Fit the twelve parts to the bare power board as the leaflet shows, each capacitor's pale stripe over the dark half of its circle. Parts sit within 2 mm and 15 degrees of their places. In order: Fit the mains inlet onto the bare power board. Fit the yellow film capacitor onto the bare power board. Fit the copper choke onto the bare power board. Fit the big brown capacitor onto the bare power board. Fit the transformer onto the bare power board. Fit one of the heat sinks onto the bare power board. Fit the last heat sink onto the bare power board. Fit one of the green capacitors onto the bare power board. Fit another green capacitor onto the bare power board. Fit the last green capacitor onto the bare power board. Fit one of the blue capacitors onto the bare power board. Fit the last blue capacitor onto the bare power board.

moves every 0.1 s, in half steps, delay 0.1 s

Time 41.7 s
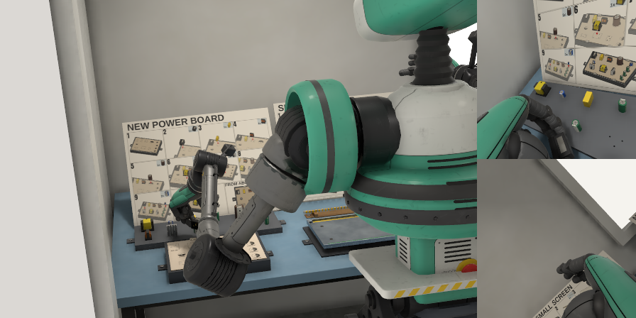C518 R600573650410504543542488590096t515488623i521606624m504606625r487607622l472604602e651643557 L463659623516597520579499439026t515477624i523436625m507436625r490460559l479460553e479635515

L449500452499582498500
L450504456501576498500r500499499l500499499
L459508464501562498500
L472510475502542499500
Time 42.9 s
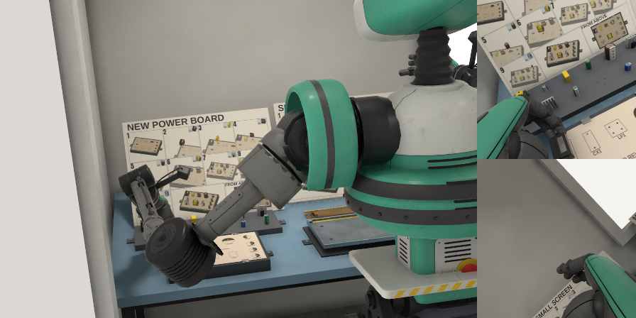C518 R600573650410504543542488590096t515488623i521606624m504606625r487607622l472604602e651643557 L449662609526597504517500401026t515477624i524436625m507436625r490458556l478458550e467622504

L501516498
L500512500
L500506500
hold
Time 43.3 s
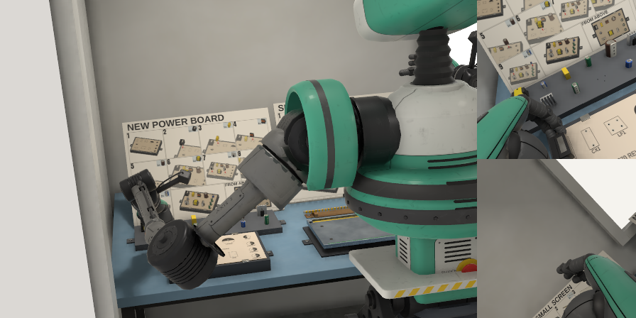C518 R600573650410504543542488590096t515488623i521606624m504606625r487607622l472604602e651643557 L449665609526596504517500402026t515477624i524436626m507436625r490458556l478458550e468623503

hold
hold
L500502500
hold
L500502500
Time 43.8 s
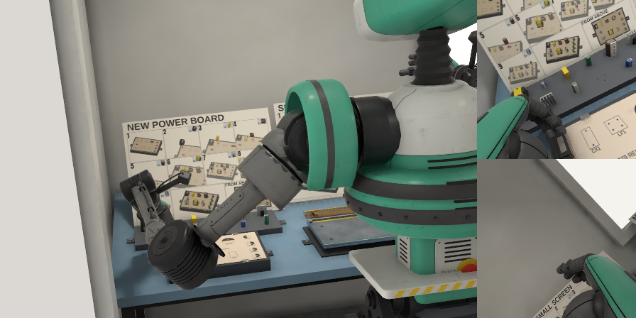C518 R600573650410504543542488590096t515488623i521606624m504606625r487607622l472604602e651643557 L449665609526597504517500402026t515477624i524436625m507436625r490458556l478458550e468623503

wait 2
Lt501494499i499503499m499503499
L500500500t499500500i500501500m500501500
Lt500501500i500499500m500499500
Lt500501500i500498500m500498500
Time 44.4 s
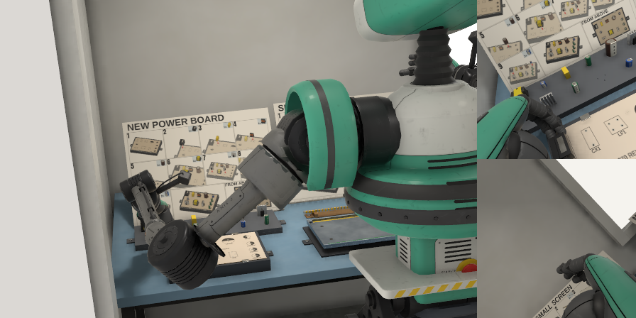C518 R600573650410504543542488590096t515488623i521606624m504606625r487607622l472604602e651643557 L449665609526597504517500402028t515478624i524436626m507435625r490458556l478458550e468623503

L499498498t500502500i500497500m500497500
Lt500503500i500497500m500497500
L500496500t500504500i500493500m500493500r500500503l500501503
L500492500t500501500r500501503
L500486500t500498500r500502507l501502506
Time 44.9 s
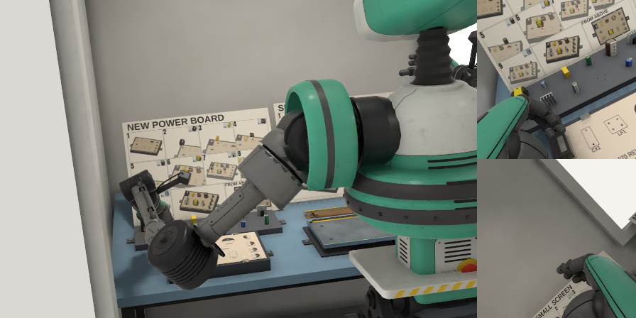C518 R600573650410504543542488590096t515488623i521606624m504606625r487607622l472604602e651643557 L449665609526597504517500402037t515482624i524430626m507430625r490458557l478459552e468623503

L500478500500498500500r500500504l501501503
L501472504500494500500r500500503l501502503
L503468512500488500500r500500502l501501503
L509478526499472502500r500500502
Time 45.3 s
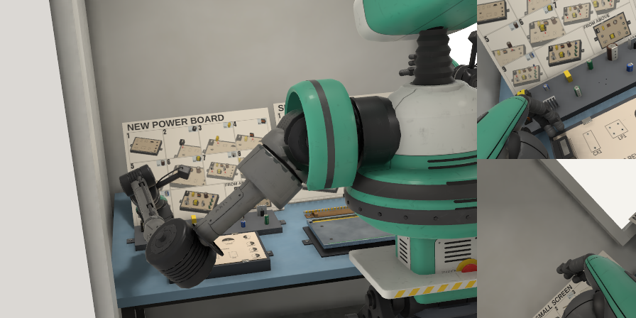C518 R600573650410504543542488590096t515488623i521606624m504606625r487607622l472604602e651643557 L449661609526597505519500402037t515479624i524427626m507427625r490459562l479460556e467622503

L512490544497452505500r500500502l500500502
L517498562496430507500r500500502e512524544
L519498576496414509500l500500501e525536576
L522498585494406510500r500501501e541542609
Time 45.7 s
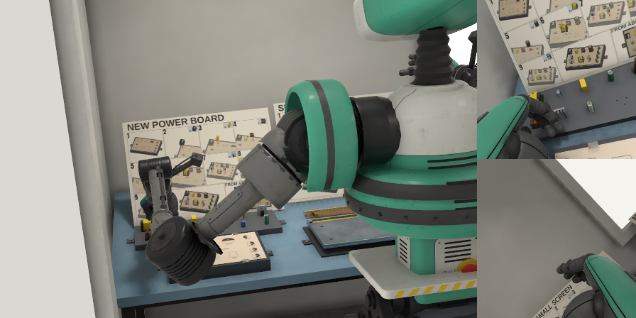C518 R600573649410504543542488590096t515488623i521606624m504606625r487607622l472604602e651643557 L451658617521597510547499412037t515479624i524427626m507427625r490459565l479461559e467623507

L523498589494404508500
L523502589491404507500
L522506587489406505500
L523514583489414505500
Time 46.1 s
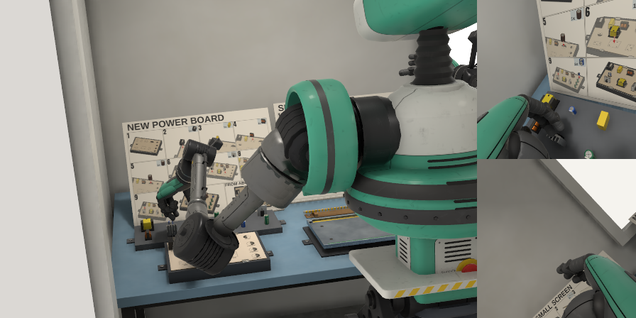C518 R600573650410504543542488590096t515488623i521606624m504606625r487607622l472604602e651643557 L455658634508599515590499457037t515479624i524427626m507427625r490460566l479461560e477630532

L523524575490424503500
L519524555492442502500
L514518534494462502500
L506510515496482501500
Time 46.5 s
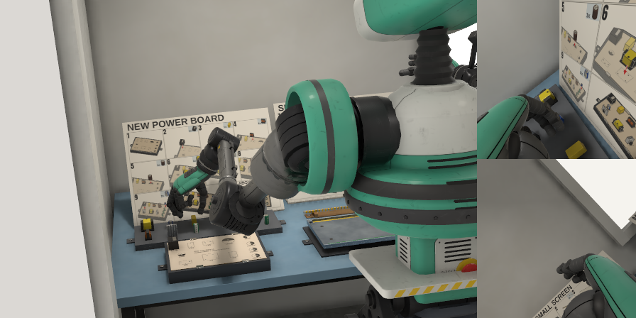C518 R601573650410504543542488590096t515488623i521606624m504606625r487607622l472604602e651643557 L458661649499599511600500508037t515479624i524427626m507427625r490460566l479461560e492624560

hold
L500500500
hold
hold
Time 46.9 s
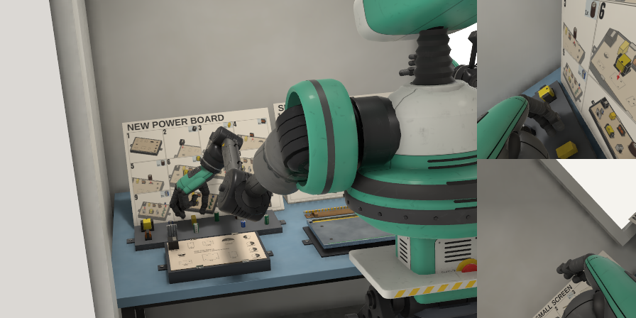C518 R600573650410504543542488590096t515488623i521606624m504606625r487607622l472604602e651643557 L459662651498600509599501516037t515479624i524427626m507427625r490460566l479461560e495621564

L501506498t500495500i500506500m500505500
L501510498
L501512498t500495500i500506500m500505500
L500512500t500496500i500506500m500505500
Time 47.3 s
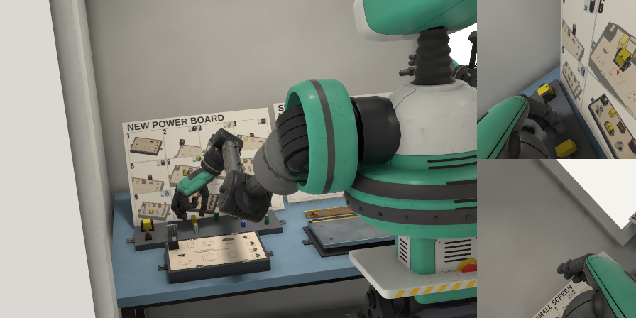C518 R600573650410504543542488590096t515488623i521606624m504606625r487607622l472604602e651643557 L459664650498600509599501516027t515474624i524433626m507432625r490460566l479461560e495621564

L500512500t500496500i500506500m500505500
L500510500t500496500i500506500m500505500
L500508500t500496500i500506500m500505500
L500506500t500496500i500506500m500505500
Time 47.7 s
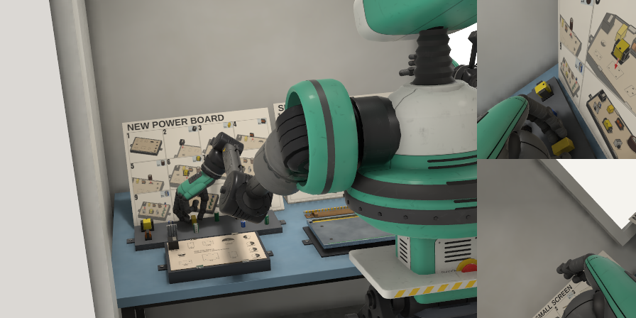C518 R600573650410504543542488590096t515488623i521606624m504606625r487607622l472604602e651643557 L459666650498600509599501516016t516470624i524440626m507438625r490460566l479461560e496622564

L500504500t499495500i500506500m500505500
Lt499495500i500507500m500505500
Lt499500500i499502499m500505500
Lt500497499i499504498m500501499
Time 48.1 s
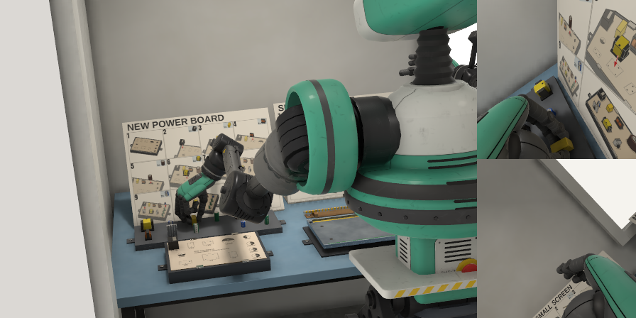C518 R600573650410504543542488590096t515488623i521606624m504606625r487607622l472604602e651643557 L459666650498600509599501516009t515468625i525444627m507443626r490460566l479461560e496622564

Lt501492497i498505497m499502498r500500499l500500499
Lt501486496i499507498m499503498r500500497l501500497
Lt501486496i498508498m499504498
L499494498m500505498r500500497l501499497
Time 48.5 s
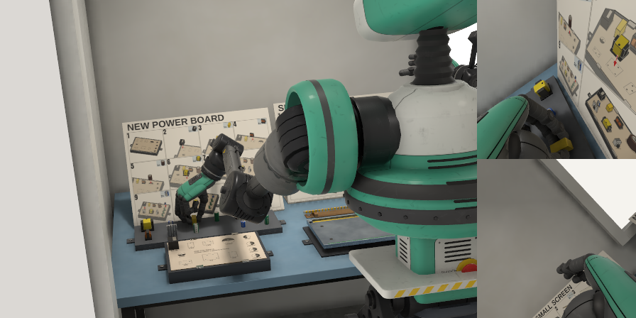C518 R600573650410504543542488590096t515488623i521606624m504606625r487607622l472604602e651643557 L459667650498600509599501516008t515466624i524444626m506443625r490460563l479461557e496622564

L499484498500502500500t502488497r500500497l501499497
L500468494500512500500
L500450485500528500500r500500497l500500498
L498450478502548499500
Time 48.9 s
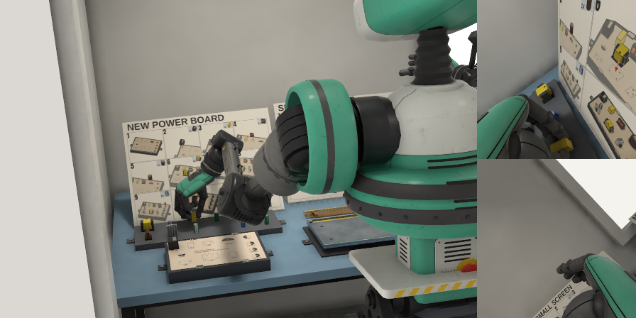C518 R600573650410504543542488590096t515488623i521606624m504606625r487607622l472604602e651643557 L459663650498600509599501511008t515466625i524444626m506443625r490460561l479460555e495622563

L498464469501566498500t502488496r500499497l500500498
L499484465499578498500e437524409
L500492463499584498500e434514406
L500496463499586498500r500499498l500499499e439502409
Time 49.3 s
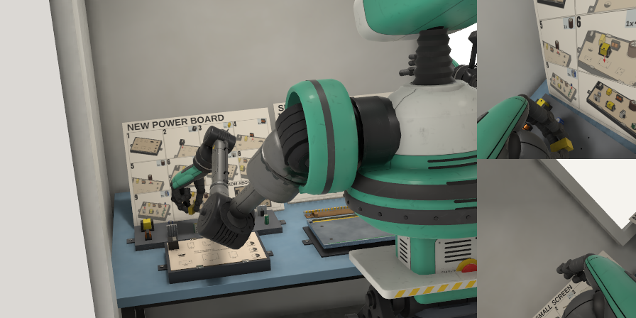C518 R600573650410504543542488590096t515488623i521606624m504606625r487607622l472604602e651643557 L459657643504600508591500459007t515466624i524444626m507443625r490459558l479460552e482628544

L500498465499586498500e445494416
L500498465499586498500
L502500464499586496500r499498499l500499499
L500498465499586496500
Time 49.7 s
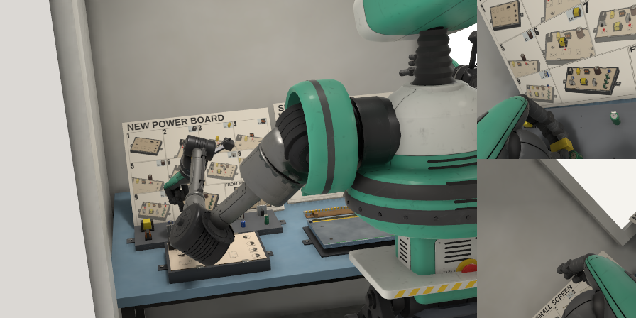C518 R600573650410504543542488590096t515488623i521606624m504606625r487607622l472604602e651643557 L460657636508600503559498419007t515466624i524444626m507443625r490458556l478459551e474627532

L500498465499586496500
L500498465498584499500
L502498464498584499500
L500500465497586497500
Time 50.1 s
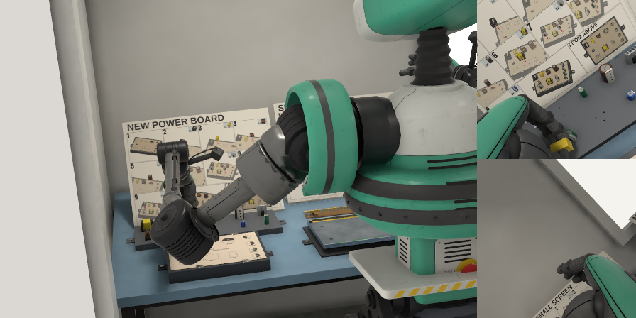C518 R600573650410504543542488590096t515488623i521606624m504606625r487607622l472604602e651643557 L460657629508600496505496400007t515466624i524444626m507443625r489457556l478458551e467622523

L500500465499586496500
L500500465499586498500
L502500464498584499500
L502500464498584499500
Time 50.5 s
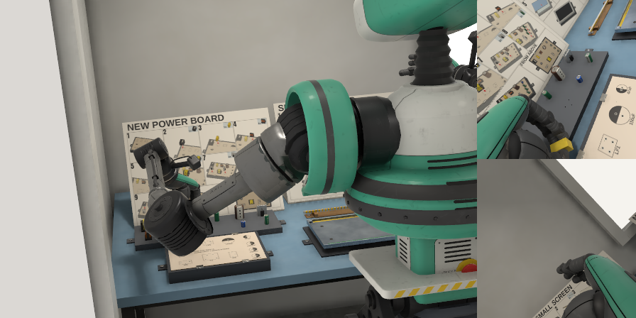C518 R600573650410504543542488590096t515488623i521606624m504606625r487607622l472604602e651643557 L460657620503599490443494418007t515466624i524445626m507443625r489457556l478458551e464617526

L504502463498584499500
L503510466498582499500
L503518468498576501500
L503524472498562501500
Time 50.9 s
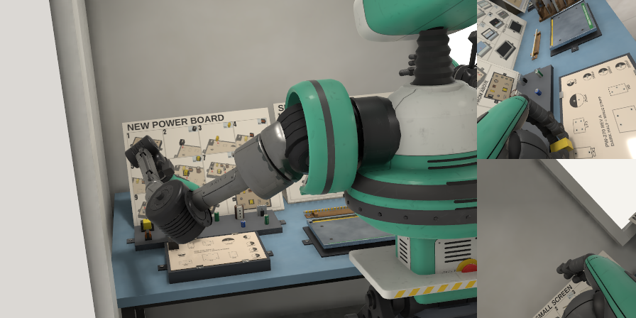C518 R600573650410504543542488590096t515488623i521606624m504606625r487607622l472604602e651643557 L461658614498599489411493455007t515466624i524445626m507443625r489457556l478458551e464615532

L501522481498542501500
L501514489498524499500
hold
hold
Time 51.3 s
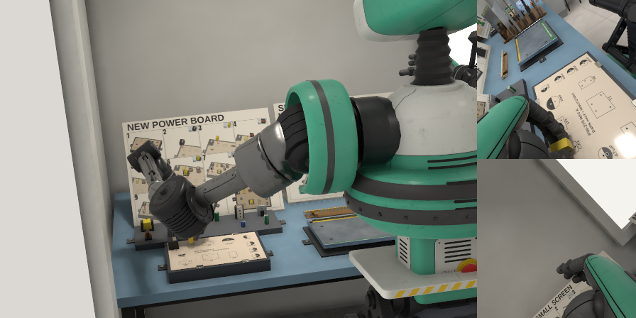C518 R600573650410504543542488590096t515488623i521606624m504606625r487607622l472604602e651643557 L461662610495599489402493481007t515466624i524444626m507443625r489457556l478458551e465614536

hold
L496500499498494494500
L493502498497488488500
L495506497497490488500
L498510499
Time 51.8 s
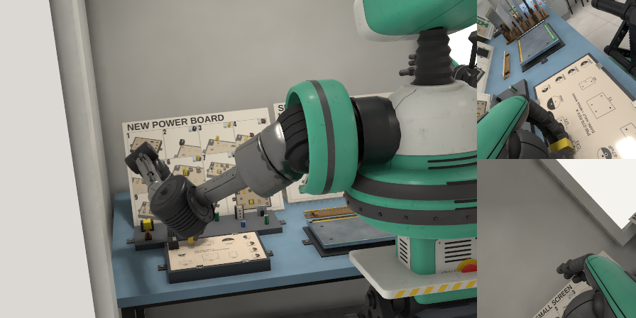C518 R600573650410504543542488590096t515488623i521606624m504606625r487607622l472604602e651643557 L460662610499599488403496477007t515466624i524444626m507443625r489457556l478458551e465614537

L499510498
L500510500
hold
hold
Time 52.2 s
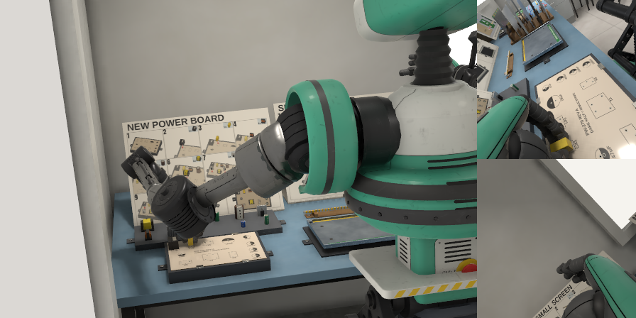C518 R601573650410504543542488590096t515488623i521606624m504606625r487607622l472604602e651643557 L460663610502599487403498476007t515466624i524445626m507443625r489457556l478458551e466615537

hold
L499502498499500498500
L499496498498500494500
hold
L500498500
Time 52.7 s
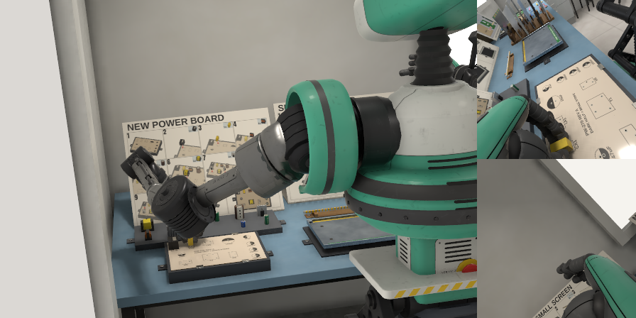C518 R600573650410504543542488590096t515488623i521606624m504606625r487607622l472604602e651643557 L460663610503599487403500476007t515466624i524444626m507443625r489457556l478458551e466615538

L500502500
L500504500
L500506500
L500508500
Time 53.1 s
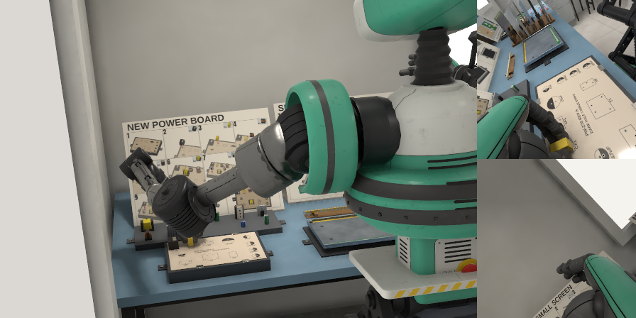C518 R600573650410504543542488590096t515488623i521606624m504606625r487607622l472604602e651643557 L460664610504599487403501476007t515466624i524444626m507443625r489457556l478458551e466615538

hold
hold
hold
L500502500
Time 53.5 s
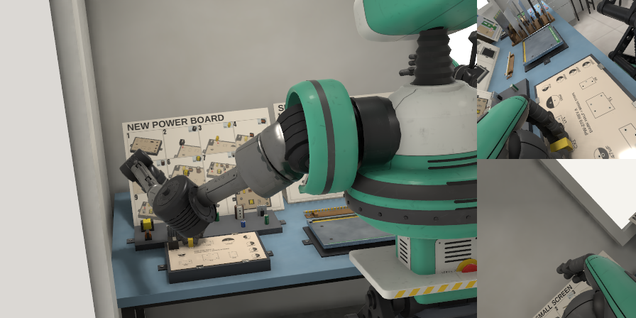C518 R601573650410504543542488590096t515488623i521606624m504606625r487607622l472604602e651643557 L460665610504599487403501476008t515467624i524444626m507443625r489457556l478458551e466615538

hold
Lt501494498i499504498m500502499
L500500500t499500500i500501500m500501500
Lt500501500i500499500m500499500
Lt500501500i500498500m500498500
Lt500502500i500498500m500497500
L499498498t500502500i500497500m500497500
L500496500t500504500i499492499m500496500r500502504l500501503
L500494500t501502500i500494499r500501504
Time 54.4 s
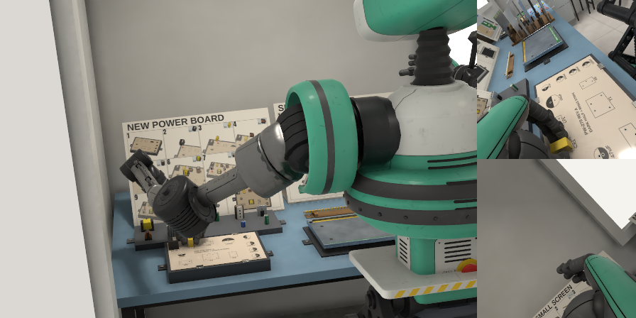C518 R600573650410504543542488590096t515488623i521606624m504606625r487607622l472604602e651643557 L460664610504599487403501476014t514470624i524441626m507439625r489457556l478459551e466615538

L500490500t501500500r500502507l501502506
L500480500500496500500r500500504
L495472504500482500500r500500503l500500503
L488466508502464501500r500500502l500500502
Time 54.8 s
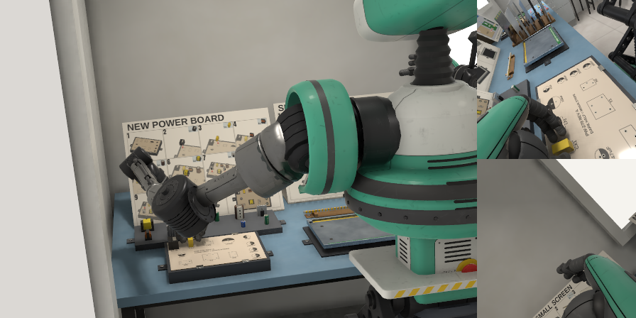C518 R600573650410504543542488590096t515488623i521606624m504606625r487607622l472604602e651643557 L460662610504599487403501474019t515470624i524436626m507437625r490459563l478461557e465614537

L477472513502440501500r500500502
L471484516503420503500i500501500
L467494517503406503500r500500501l501500501
L466498520503400503500r500501501l501500501
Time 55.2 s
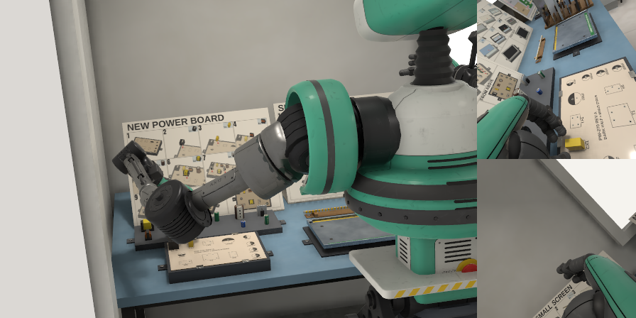C518 R600573650410504543542488590096t515488623i521606624m504606625r487607622l472604602e651643557 L456658613508599491424500435019t515470624i524436626m507437625r490459565l478461558e463615526

L465498522504398505500
L467498522504398505500r500501501
L467498522502398506500
L467498522502398506500
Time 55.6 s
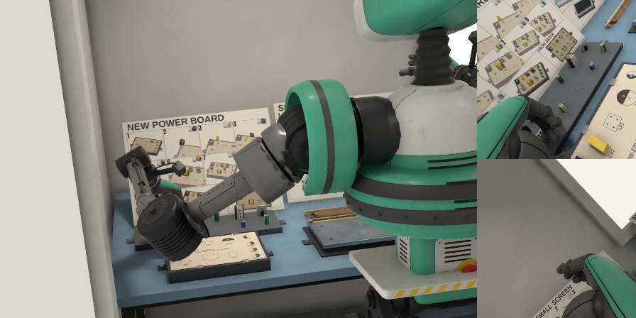C518 R600573650410504543542488590096t515488623i521606624m504606625r487607622l472604602e651643557 L449657617509600499483500401019t515470624i524437626m507437625r490460566l479461559e462616514

L467500524500398506500e510516497
L467500524500398506500e519528522
L467500524498396507500e527536546
L465498524498396507500
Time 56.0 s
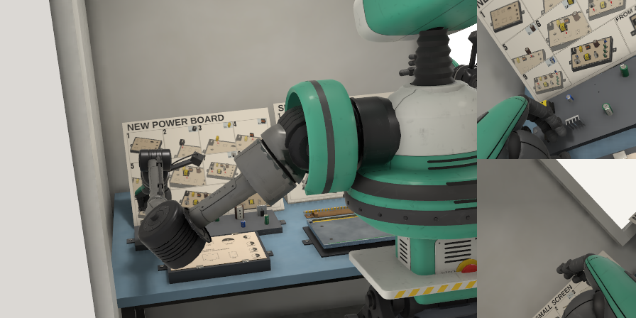C518 R600573650410504543542488590096t515488623i521606624m504606625r487607622l472604602e651643557 L443657621506600503542500409019t515470624i524437626m507437625r490460566l479461559e463619514

L465500524497396505500
L465504522495396504500
L467510522494400502500
L471520523494406502500
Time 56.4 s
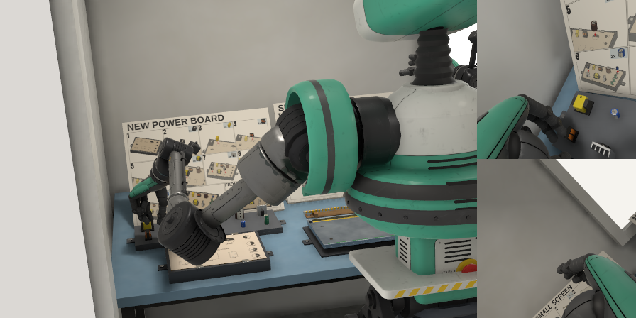C518 R600573650410504543542488590096t515488623i521606624m504606625r487607622l472604602e651643557 L435657627501600503594500467019t515470624i524437626m507437625r490460566l479461559e473624535

L478526519494424502500
L487524514494446502500
L493516506497470503500
hold
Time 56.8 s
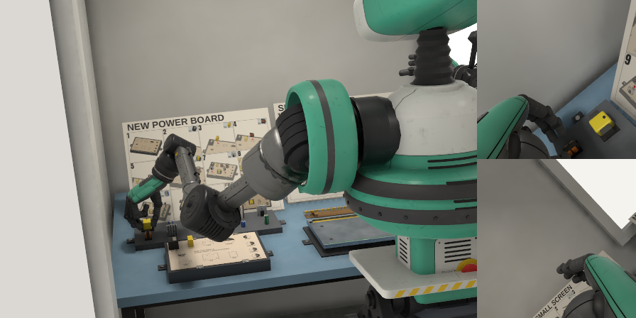C518 R600573650410504543542488590096t515488623i521606624m504606625r487607622l472604602e651643557 L431661630500600501599500510019t515470624i524437626m507437625r490460566l479461559e478622549

L499500498500496500500
L500500500
L500500500500500500500
L501500502t500502500i500497500m500497500
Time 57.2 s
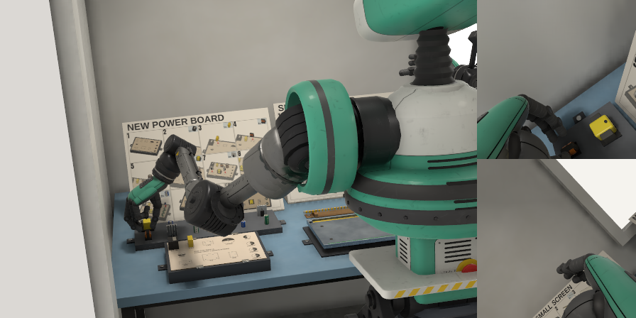C518 R600573650410504543542488590096t515488623i521606624m504606625r487607622l472604602e651643557 L431662630499600501599500516019t515470624i524437626m507437625r490460566l479461559e479622551

Lt500504500i500496500m500496500
L503498503498502501500
hold
L502502501
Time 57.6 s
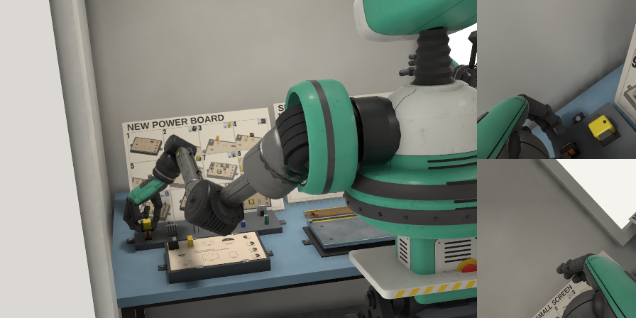C518 R600573650410504543542488590096t515488623i521606624m504606625r487607622l472604602e651643557 L431662631499600500599501515025t515473624i524433626m507433625r490460566l479461559e480622551

L500514500
L500526500
L499532498
L499528498
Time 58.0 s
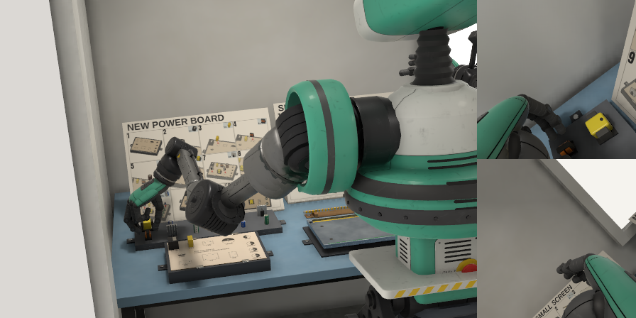C518 R600573650410504543542488590096t515488623i521606624m504606625r487607622l472604602e651643557 L431665631499600500599501515026t515474624i524433626m507433625r490460566l479461559e481622551

L499516498
L500506500
hold
hold
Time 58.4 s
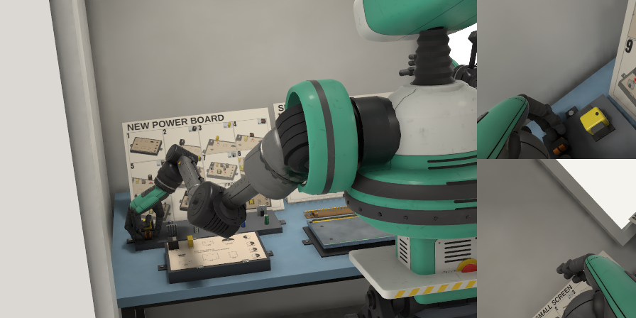C518 R601573650410504543542488590096t515488623i521606624m504606625r487607622l472604602e651643557 L431668631499600500599501515026t515474624i524433626m507433625r490460566l479461559e481623551

hold
Lt500494500i500506500m500505500
L500500500500498500500
Lt500494500i500506500m500505500
L500502500t500495500i500506500m500505500
Lt500495500i500506500m500505500
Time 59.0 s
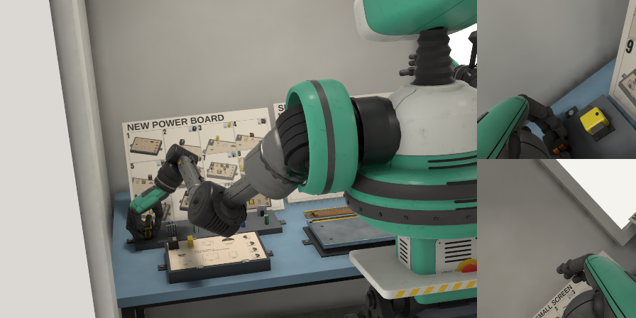C518 R601573650410504543542488590096t515488623i521606624m504606625r487607622l472604602e651643557 L431668631499600500599501516016t515469625i524439626m507438625r490460566l479461559e481623552

Lt500494500i500506500m500505500
Lt500497499i499503499m499501499
Lt501492497i499504498m499503498r500500499l500500499
Lt501488495i498505497m499504497r500500497l500500497
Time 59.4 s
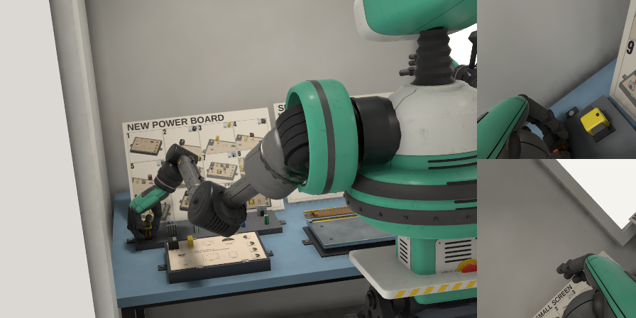C518 R600573650410504543542488590096t515488623i521606624m504606625r487607622l472604602e651643557 L431668631499600500599501516012t515468625i524442626m506441626r490460566l479461559e481623552

L501496498500502500500t502487496i499506498m500505498l501500497
L503486497500504500500r500500497
L509466495500512500500t501489497i499507498r500500497l501499498
L522444490500526500500t500490497i498508497l500500498
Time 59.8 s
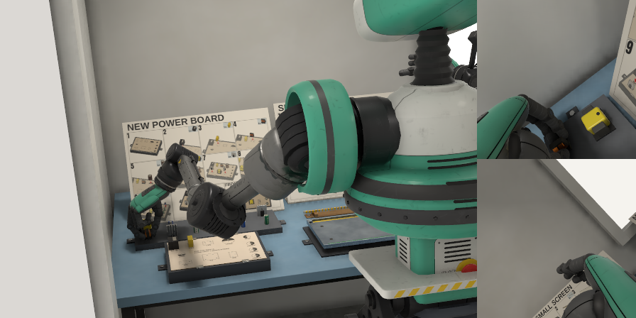C518 R600573650410504543542488590096t515488623i521606624m504606625r487607622l472604602e651643557 L431666631499600500599501514010t515466624i524441626m506440625r490460563l479461556e481623551

L540438480502546499500r500500497l500500498e467514432
L556452472502564499500r500499497l500500498e460516409
L569472466500576500500
L574486467500582500500i499506498r500499498l500499498
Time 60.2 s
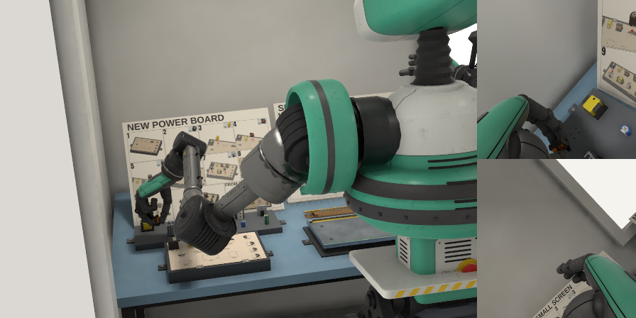C518 R600573650410504543542488590096t515488623i521606624m504606625r487607622l472604602e651643557 L440657626499600501598502480010t514467624i524442625m506441625r490460559l479460554e475625539

L576494466499586498500
L576498466499586498500
L578500466499586498500r500499498l500499499e470474413
L578504468499584498500e472468423
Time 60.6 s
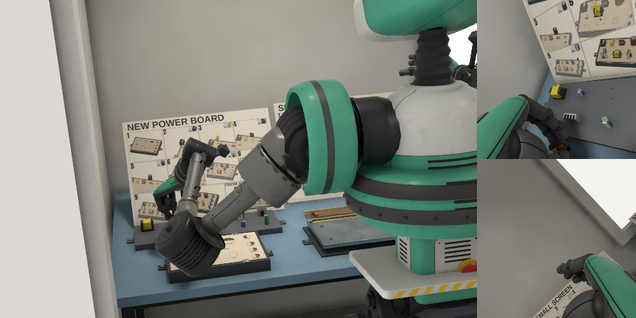C518 R600573650410504543542488590096t515488623i521606624m504606625r487607622l472604602e651643557 L455656620499600501572501430010t514467624i524442625m506441625r490459558l478459552e469625519

L572514469499578498500
L561526473499568498500t502489497r500498499
L544532479501552498500
L526528489501532498500
